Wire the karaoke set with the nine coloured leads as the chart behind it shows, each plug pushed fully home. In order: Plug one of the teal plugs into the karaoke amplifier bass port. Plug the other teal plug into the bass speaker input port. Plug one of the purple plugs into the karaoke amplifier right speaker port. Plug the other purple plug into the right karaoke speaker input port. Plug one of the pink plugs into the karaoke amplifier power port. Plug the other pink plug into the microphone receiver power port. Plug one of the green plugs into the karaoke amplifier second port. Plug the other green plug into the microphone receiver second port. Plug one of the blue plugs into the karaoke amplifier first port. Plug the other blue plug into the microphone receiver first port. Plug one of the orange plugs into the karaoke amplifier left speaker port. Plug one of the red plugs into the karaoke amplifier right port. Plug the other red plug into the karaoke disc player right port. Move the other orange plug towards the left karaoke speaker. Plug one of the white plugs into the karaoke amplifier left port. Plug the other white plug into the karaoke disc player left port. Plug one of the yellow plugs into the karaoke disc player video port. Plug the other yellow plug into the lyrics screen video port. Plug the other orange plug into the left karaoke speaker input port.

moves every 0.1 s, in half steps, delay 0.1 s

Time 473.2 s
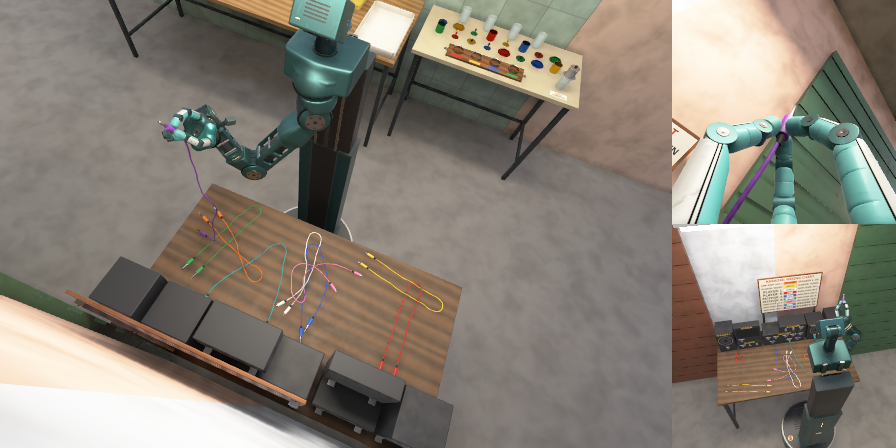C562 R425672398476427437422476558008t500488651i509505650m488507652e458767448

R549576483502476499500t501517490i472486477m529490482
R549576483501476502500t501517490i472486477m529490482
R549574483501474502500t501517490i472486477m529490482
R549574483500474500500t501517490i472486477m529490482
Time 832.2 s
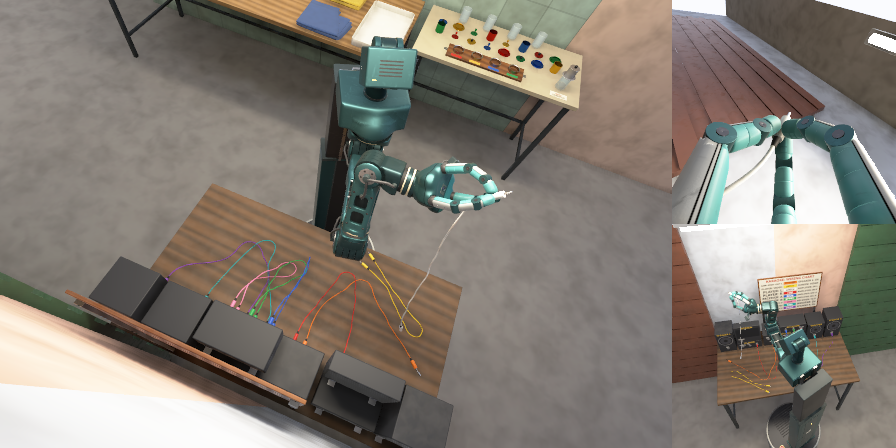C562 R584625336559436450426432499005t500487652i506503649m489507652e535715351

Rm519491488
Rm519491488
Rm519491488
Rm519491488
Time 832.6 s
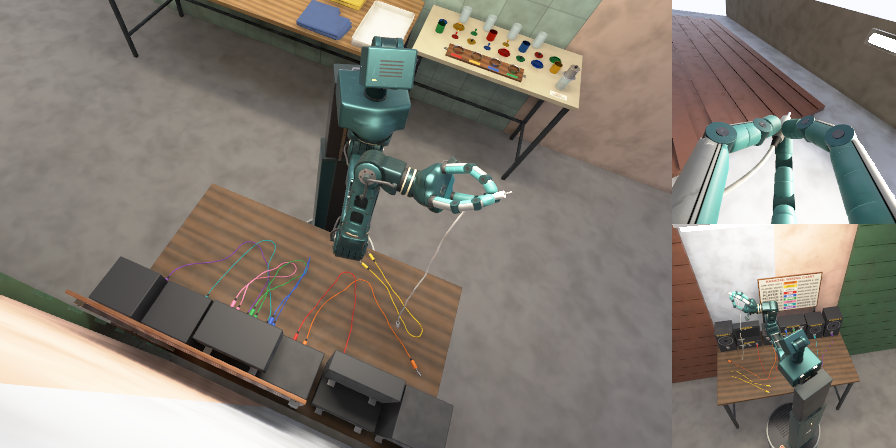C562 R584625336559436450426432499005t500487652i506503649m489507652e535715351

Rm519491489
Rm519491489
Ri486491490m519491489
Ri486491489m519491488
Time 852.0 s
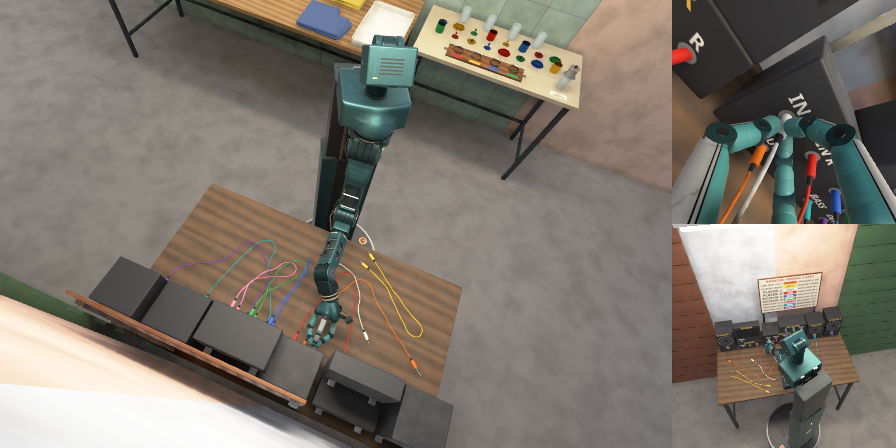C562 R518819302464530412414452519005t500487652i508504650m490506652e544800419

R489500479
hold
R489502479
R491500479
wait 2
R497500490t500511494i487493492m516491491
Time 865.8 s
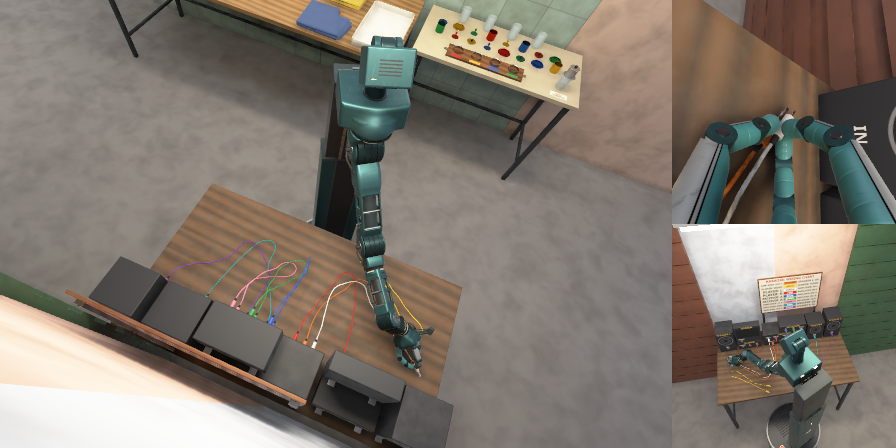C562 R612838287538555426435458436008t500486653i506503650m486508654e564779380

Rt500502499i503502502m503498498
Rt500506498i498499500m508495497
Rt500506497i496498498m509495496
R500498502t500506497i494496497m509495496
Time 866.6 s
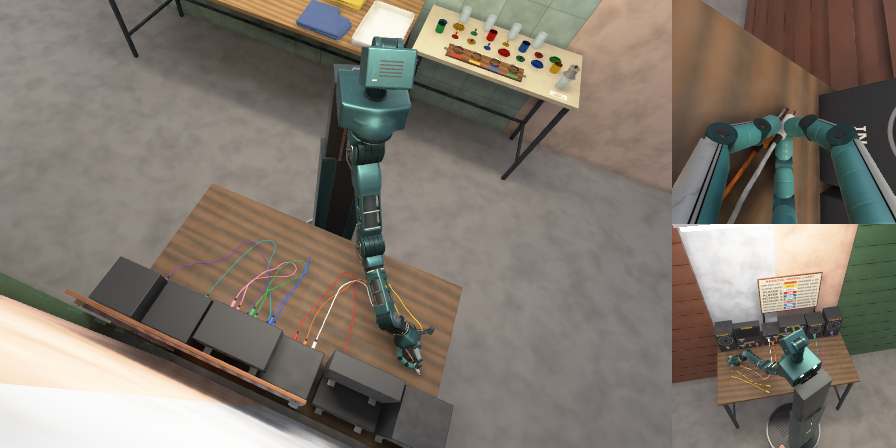C562 R613837288538556426435459436008t500487652i508505650m488507652e563780381

R500470500
R500482500
hold
hold
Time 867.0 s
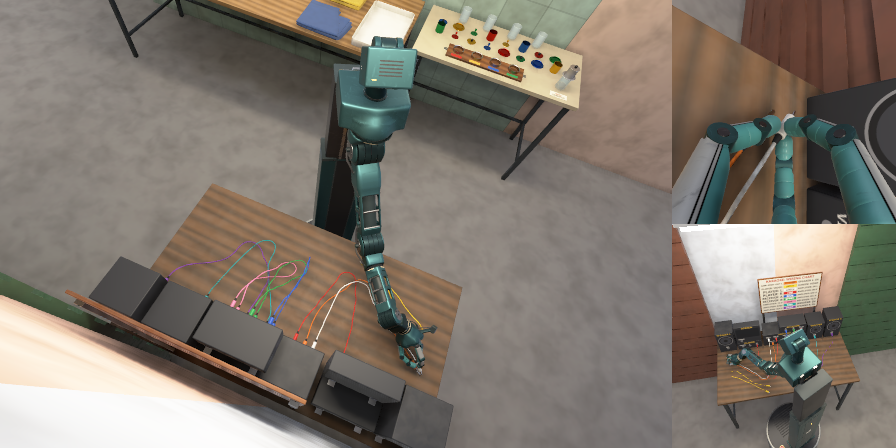C562 R613831288538556426436459436008t500487652i508505651m487507652e563781382

R490484503498506500500t500507497i494496497m510494495
R475470509498512500500t500512493i488493492m517491490
R455472518496522498500t500515492i484491489m520488487
R441484525494532498500t500515492m521488487
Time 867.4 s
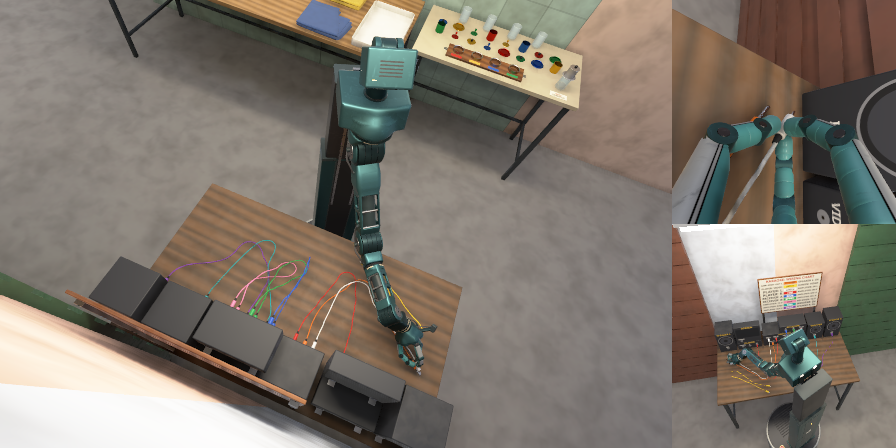C562 R610828288535555424433458439007t500488652i507504650m488507652e562784385

R434496527492536498500t500516491i484490488m522487485
R433504524492536498500i483490488m523487485
R433510522492536500500t500517490i482490487m524486483
R433510520492536500500t500518490m525486483
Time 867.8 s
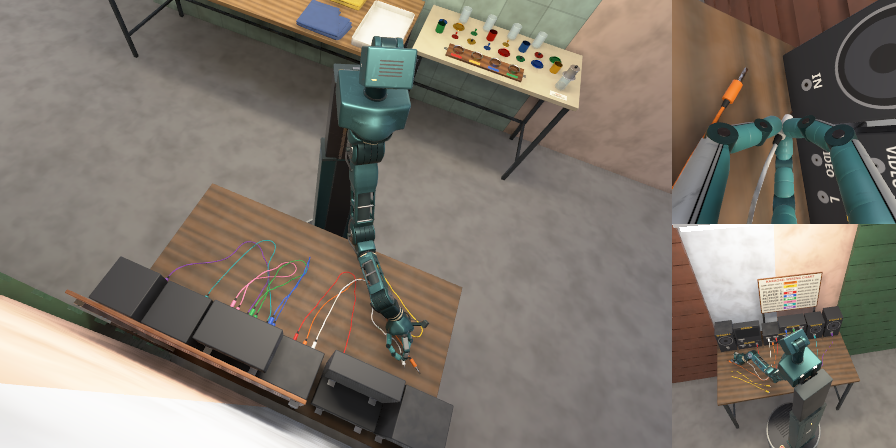C562 R594827294513551415418457462006t500488652i506504650m488507652e557795403

R431512516492536500500t500519489i481489486m526485482
R427516512492536502500t500515491i485491489m522487485
R425518508492534502500t500514492i486492490m521488486
R428520500492534502500
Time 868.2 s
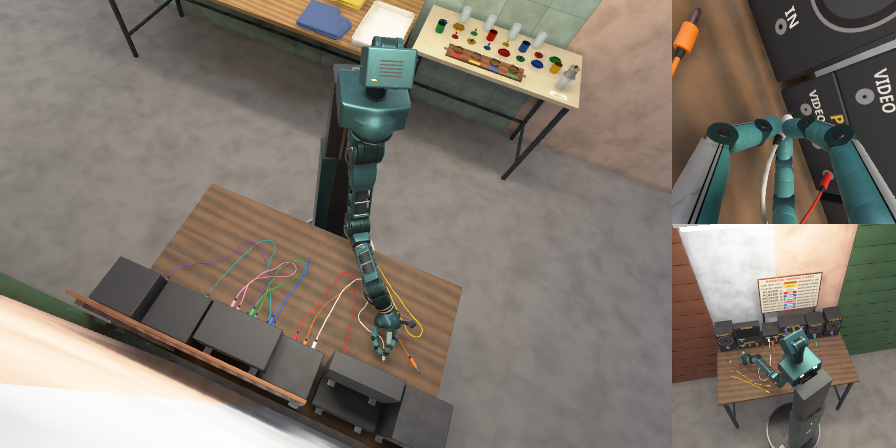C562 R578830297489546412411456488005t500488651i506504650m488507652e554798411

R433518486494530502500
R441518477496524502500t500516491i484491489m522487485
R458512470496514502500t500515492i486492490m521488486
R475510473498506500500t500517491i483490488m523486484
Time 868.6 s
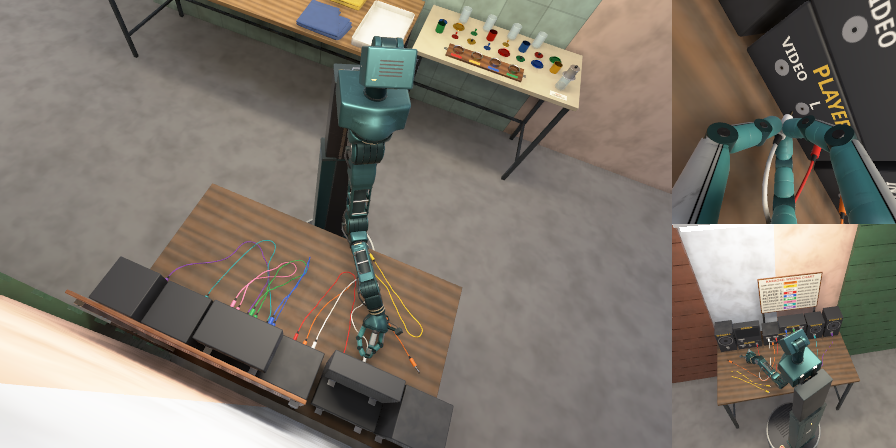C562 R565833295473542413411455506005t500488651i506504650m488507652e554798411

R489504483t500515491i485491489m522487485
Rt500515492i486492490m521488486
hold
hold
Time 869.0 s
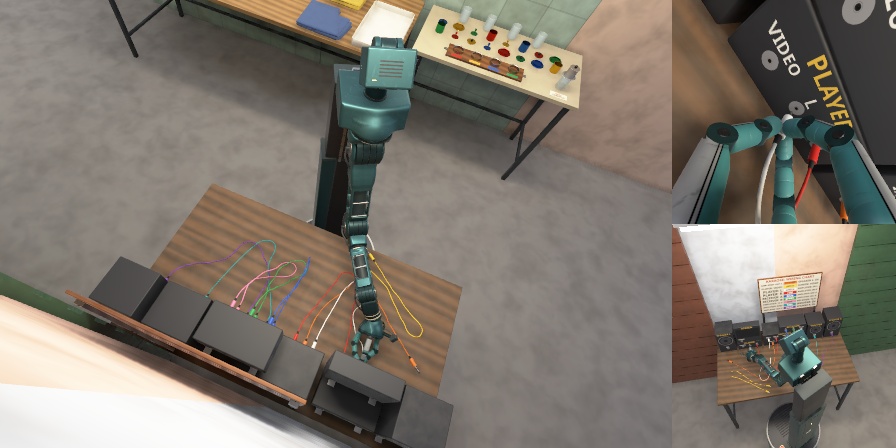C562 R561834291470541414411455509005t500488652i506504650m488507652e553797407

hold
R498500494498504502500
R497500490494506504500
R498498492
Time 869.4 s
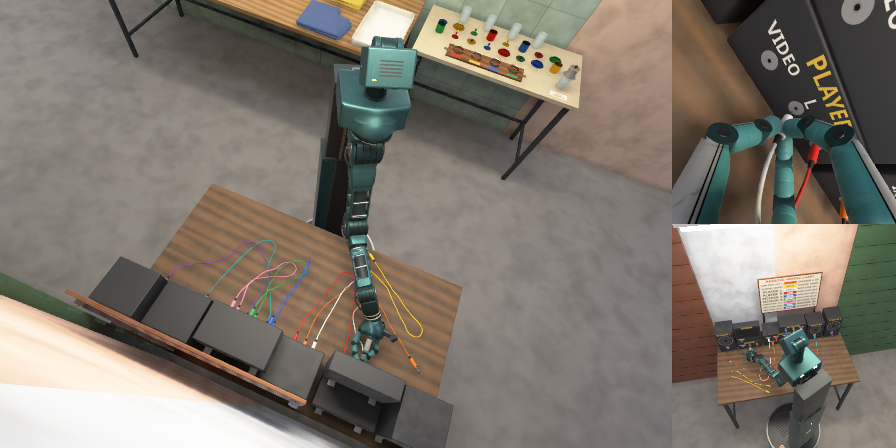C562 R561834290469540414412454510005t500488652i506504650m488507652e554796407

R498500496
R496500494
R496500492
R496500492
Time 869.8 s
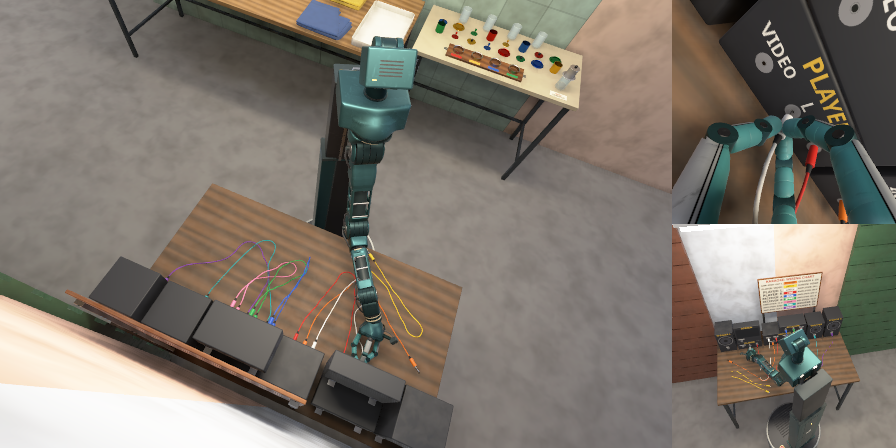C562 R560834289468538413412454512006t500488652i506504650m488507652e554796406

R496500492
R496500492t500517490i484490488m524485483
Rt500519488i481489486m526484480
Rt500521487i479488484m528483478
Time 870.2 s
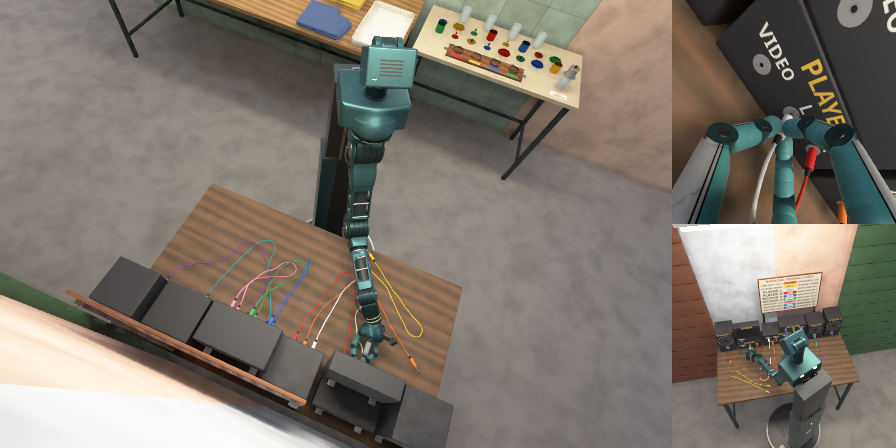C562 R560834288468538413412454512005t500488652i506504649m488507652e554796405

Rm528483478
Rm528483478
R496502492m528483478
R495502488
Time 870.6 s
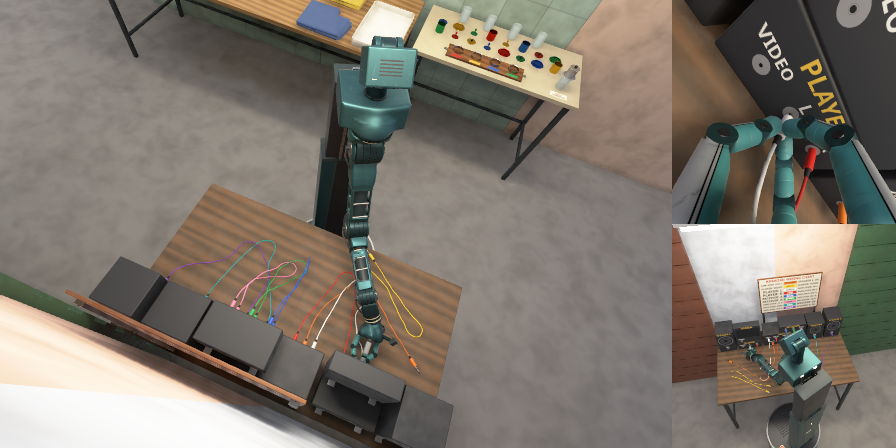C562 R560834288468538413412454512005t500489651i506504649m488507652e554796405

R495502488
R495500488
R493502486
R491502483m528482478
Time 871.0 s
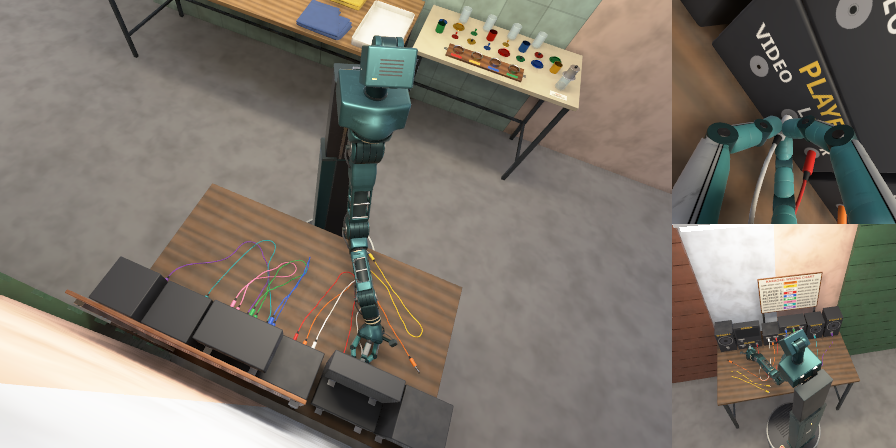C562 R560834287468538413412454512005t500489651i506503649m488507652e554795403

R491504481
R491504479
R491504477i480488485m528482478
R491502479m528482478
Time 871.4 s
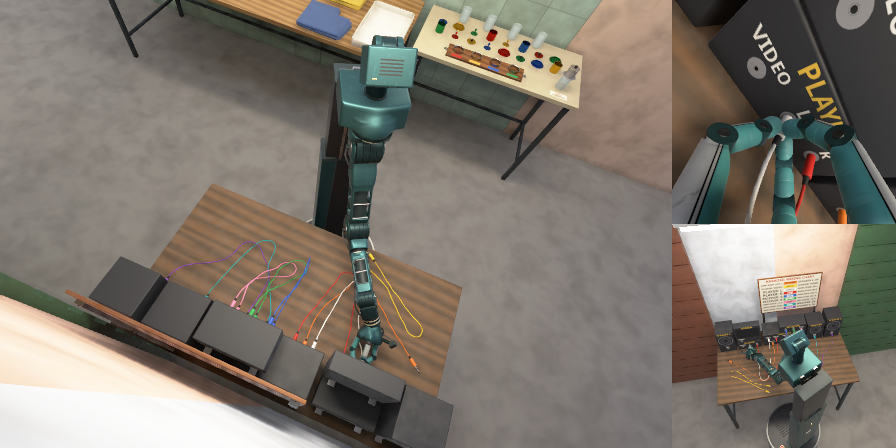C562 R559834285468538413412454512005t500489651i506503649m488507652e554794402

Ri478487483m528484479
hold
R491502481
hold
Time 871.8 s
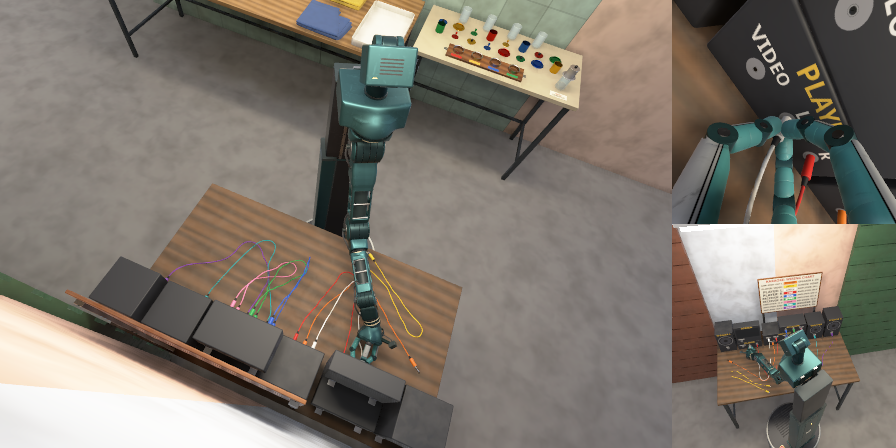C562 R559834285468538413412454512004t500489651i505503648m488507652e554794401

Ri481489485
hold
hold
R496510494
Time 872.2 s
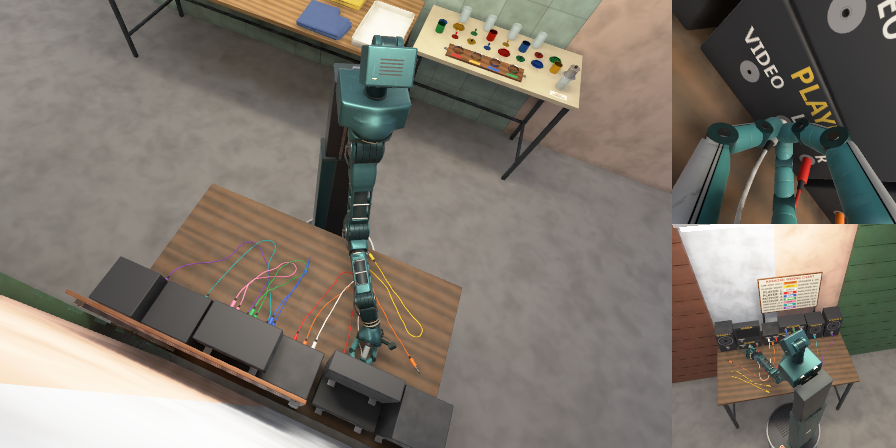C562 R558833284468538413412454513000t500490650i500500646m489506651e554794401

R498510496i485492488m526485481
Rt500513493i492495494m519489487
Rt500501498i506503502m505497496
R498510496t500492502i516509506m495503501
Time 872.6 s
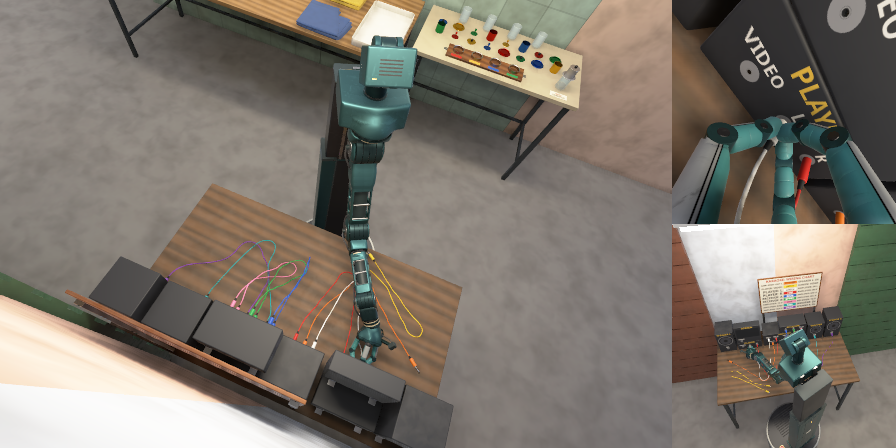C562 R558833284468538413412454513000t500489651i500500646m489506651e554794401

Rt500491502i516509506m493504501
Rt500491502m493504502
hold
R500498502t500499500i503502501m499501500
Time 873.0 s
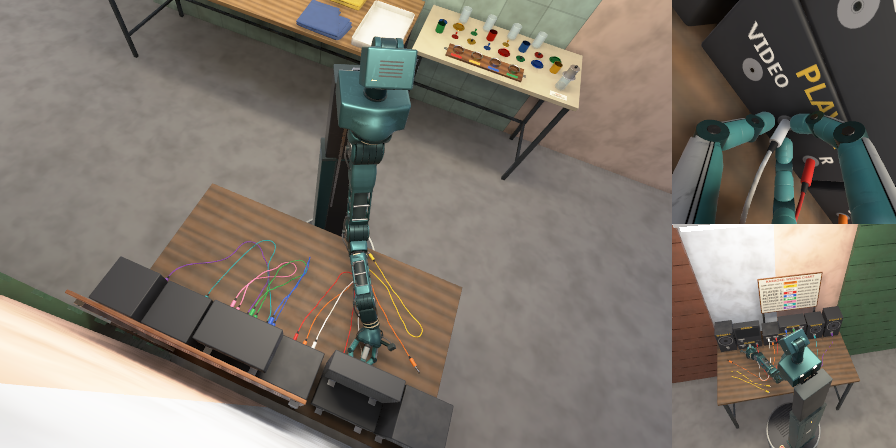C562 R558834284468538414412454512021t500479652i514508651m483510652e554794401

Rt500501500i504502502
R502502504496502502500
R506504508494502502500t500501500
R505504512494502504500i502501501
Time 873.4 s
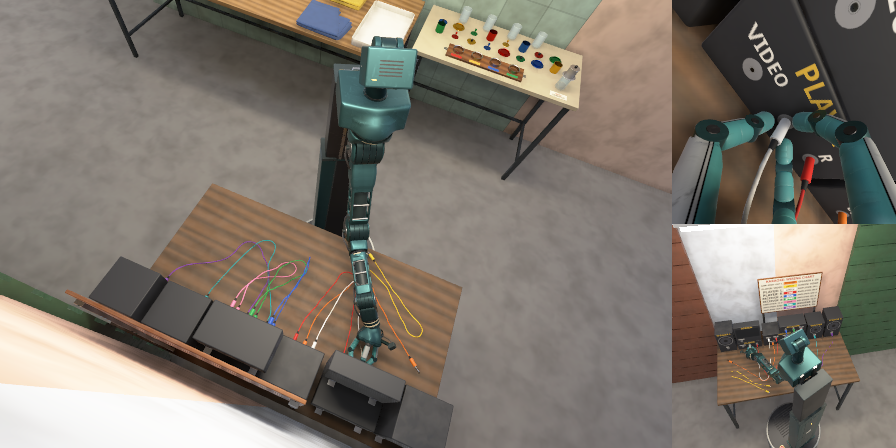C562 R558834284467536413413453514024t500480652i517510653m483510652e554794401

R505504514492504504500i500500499
R505504514492504504500i499500499
R505506512494502504500i499500500
R502502506496500502500
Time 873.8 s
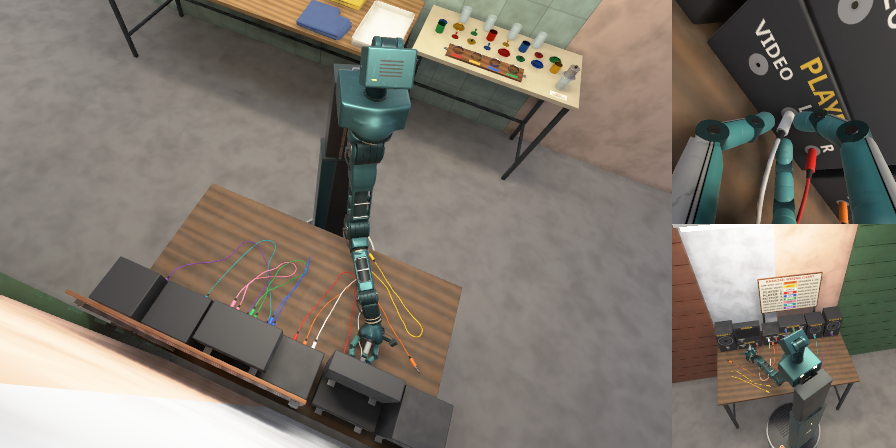C562 R560835287464531412414452518024t500480652i517510652m483510652e554796405

hold
R500500500
Rt500503500i497498500m501499501
Rt500505500i495497500m503498501
Rt500505500i495497500m504498500
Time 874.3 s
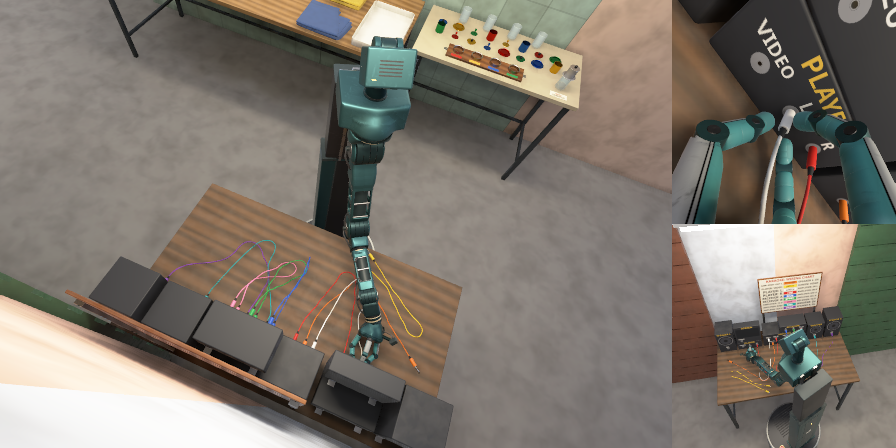C562 R560835288464530412414452519021t500482652i516509653m483510653e555796406

Rt500505500i495497500m505497500
Rt500505500i495497500m505497500
Rt500505500i495497500m505497500
Rt500500499i499499499m505497500
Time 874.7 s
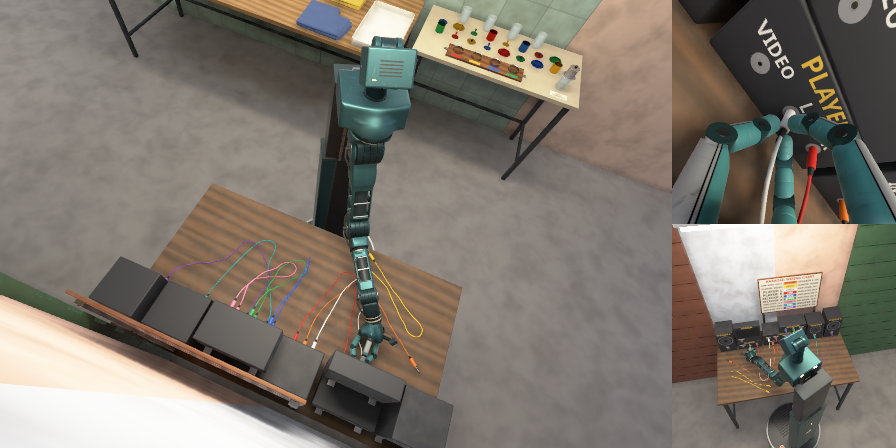C562 R560835288464530412414452519011t500487653i511507653m488507653e555796406

Rt500505497i492496495m507496496
Rt500514492i481489487m517490488
Rt500517491i477487484m521488484
Ri478487485m520489486
Rt500516491i478487484
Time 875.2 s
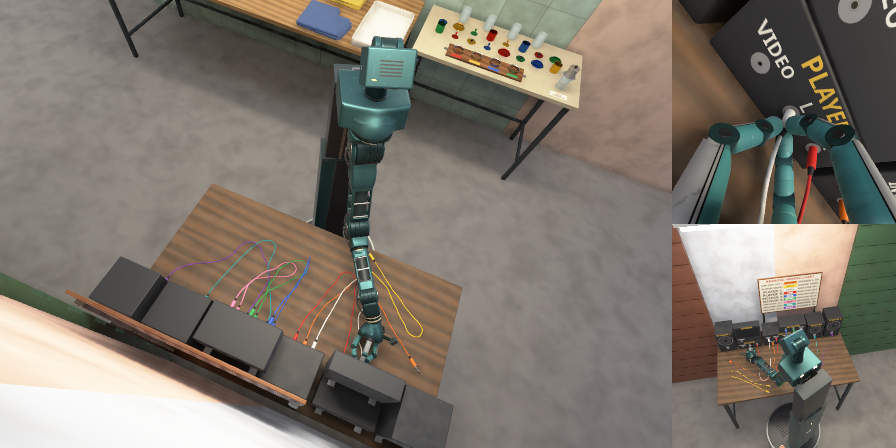C562 R560835288464530412414452519005t500489652i510506653m491505652e555796406

Rt500512494i483490489m515491491
Rt500508496i488493493m510494494
Rt500504498i492496496m505497497
hold
R498500498
R498498498
R496498496
R494498492
R495498488
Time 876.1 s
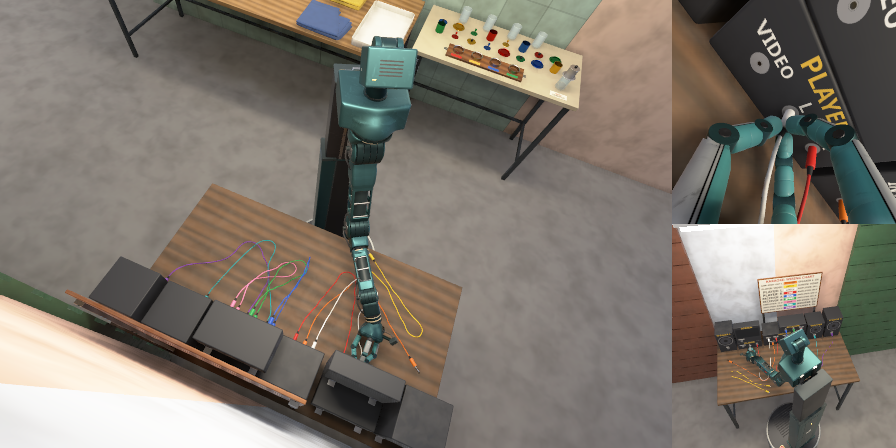C562 R560835288464530412414452519006t500489652i510506653m490506652e555796406

R493498486
R491500483498502500500
R491500481
R493498480
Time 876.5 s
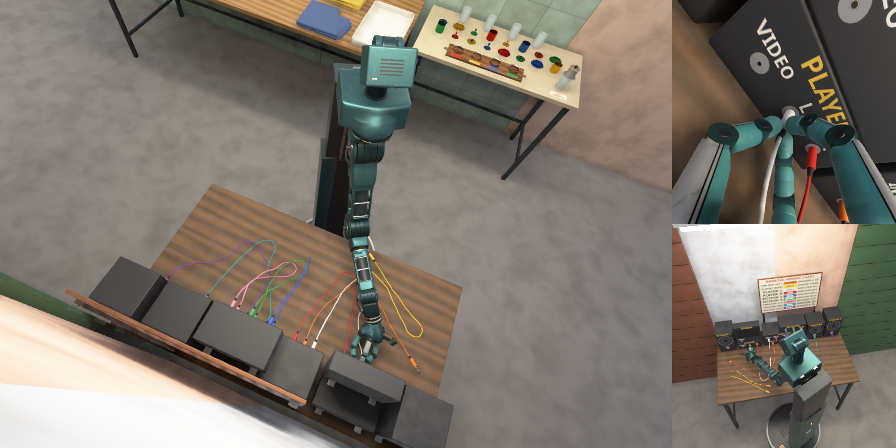C562 R560835288464530412414452519006t500489652i509505652m490506651e555796405

hold
hold
R496498492t500504499i494497497m505497498
R498498500t500501499i498499499m502499499
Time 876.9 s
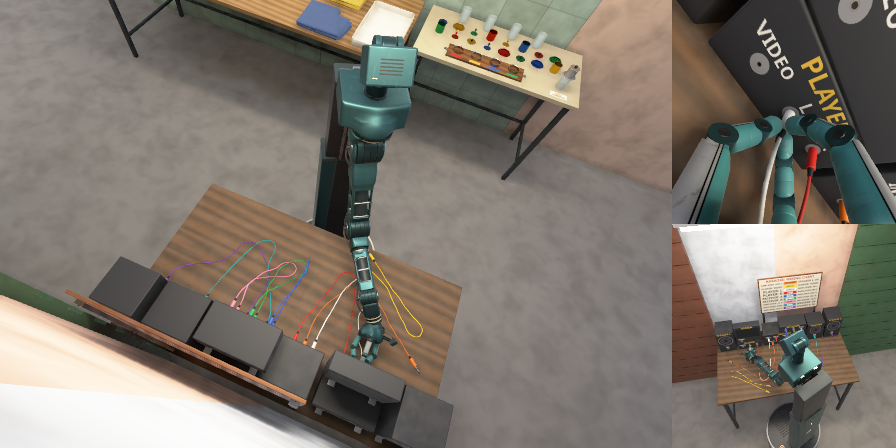C562 R560835287464530412414452519006t500489652i509505652m490506651e555796405

R500498500t500499500i501500500m499500500
Rt500499500m499501500
R502490506t500498500i501501500m498501500
R505478514t500498500i502501500m498501500
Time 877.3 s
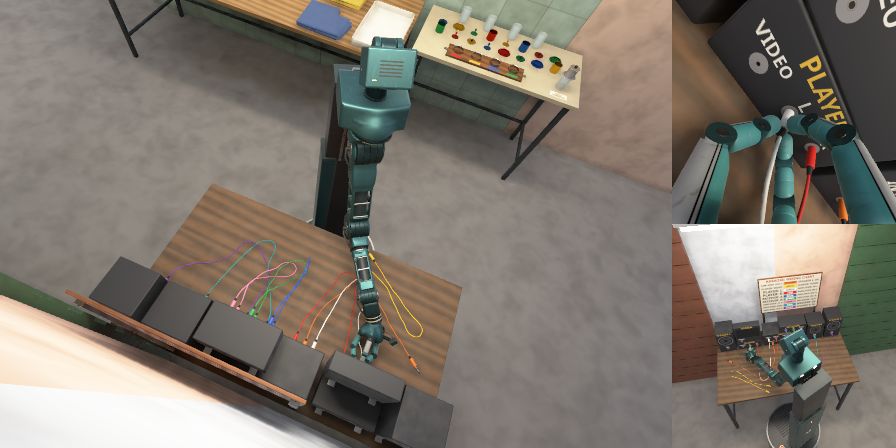C562 R560834288463529412414452520009t500487652i511506653m489507652e555796406

R511466527t500494500i506504500m495503500
R520456539t500498501i504502500m497501501
R529454562504508498500t500497501i504502500m497502501
R530456578510516497500t500499500
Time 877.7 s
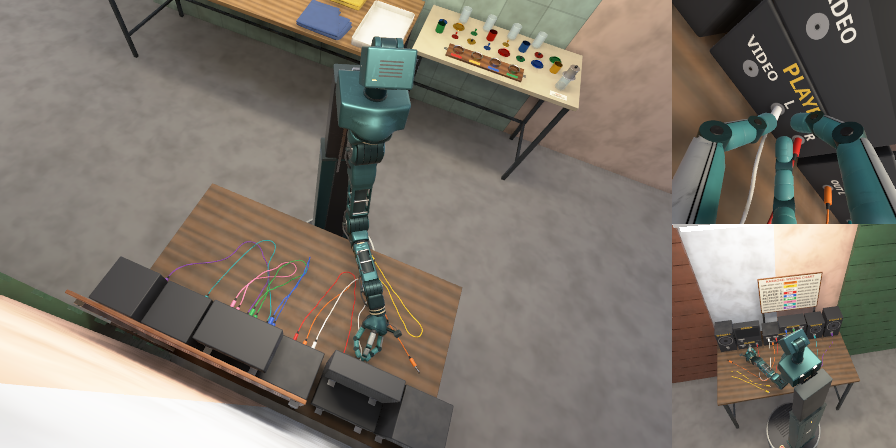C562 R564825297462531413414452520019t500483653i515509653m485509652e555799415

R528470578512524495500
R524486571514530493500
R521498561515534491500
R517504555515534489500
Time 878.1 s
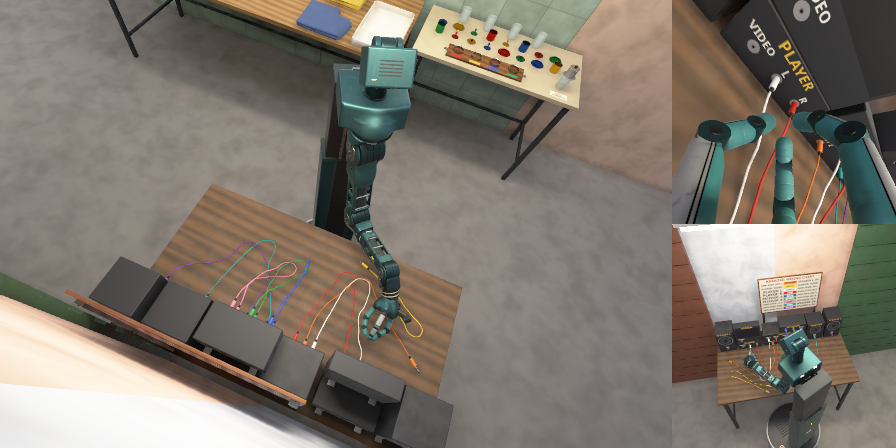C562 R569822313448542426417454533021t500482652i516509653m484509652e556800421

R516504545513530489500
R514504539511524491500
R510504529508518492500
R507502518506514494500
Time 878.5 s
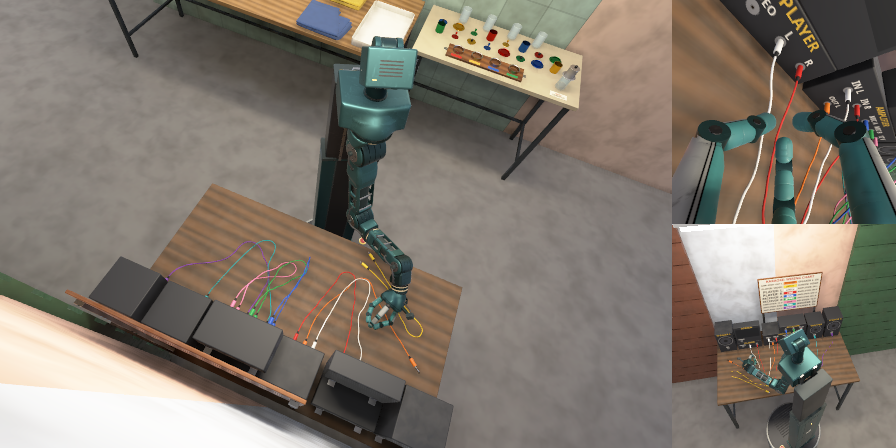C562 R571823322439551440421457544021t500482652i516509653m484509652e559800420

R502502508
hold
hold
hold
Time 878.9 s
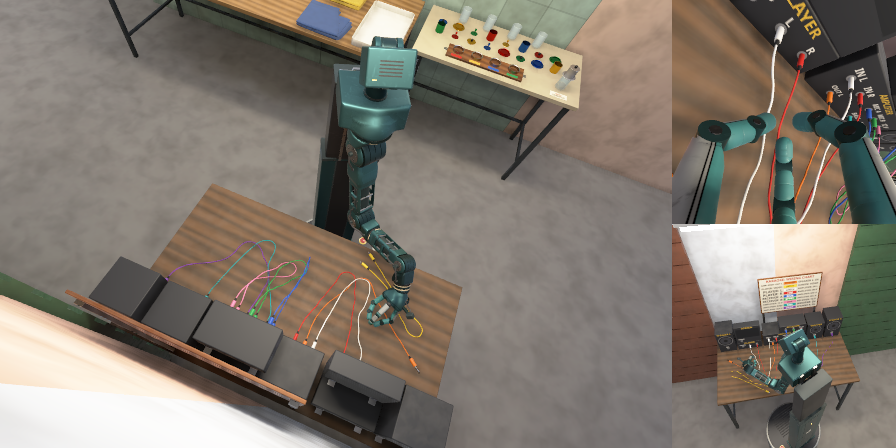C562 R571823324437553443422457546021t500482652i516509653m484509652e560799419

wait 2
Re500486502
R500502500e498476502
Re498470504
Re498468504
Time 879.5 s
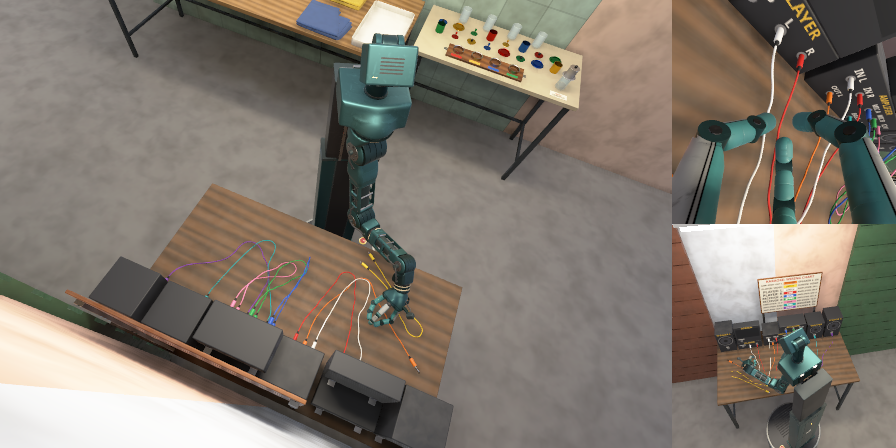C562 R571823323437553443422457546021t500482652i516509653m484509652e559795420

Re498464504
Re498462502
Re500460502
Re500460500
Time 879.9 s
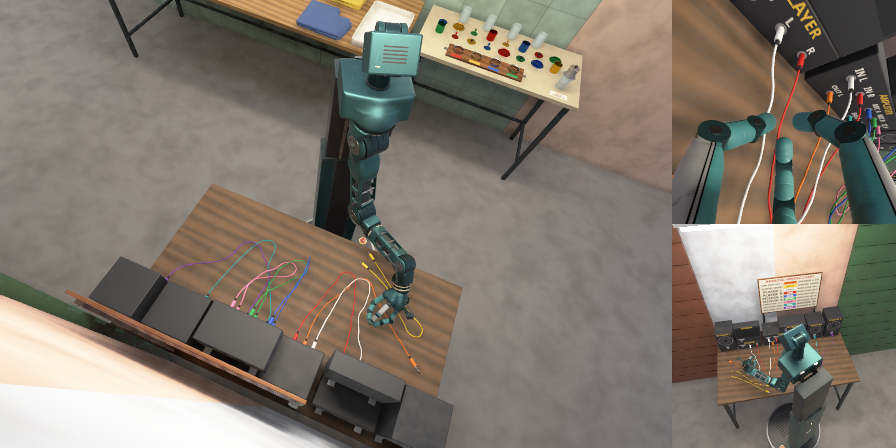C562 R571823323437553443422457546021t500482652i516509653m484509652e559787421

Re500460500
Re500462498
R502498500e502466498
Re502472498
